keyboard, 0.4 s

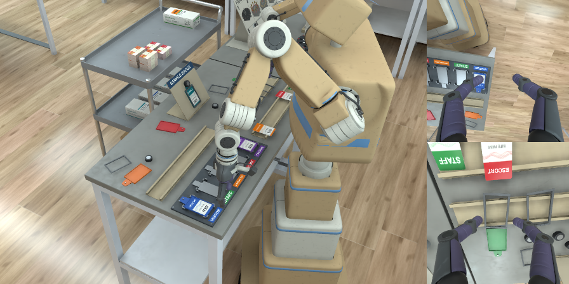R 238 1139 1736, -1 100 -1, -59 -1 -81, 56, tips 0 -37 146, 0 36 146. L 33 978 871, 0 100 0, -29 0 -96, 53, tips 0 35 146, 0 -35 147. Base. Camera 1204, 0 66 75, 100 0 0

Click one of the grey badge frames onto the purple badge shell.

R> d1 f6 w5 L> x1
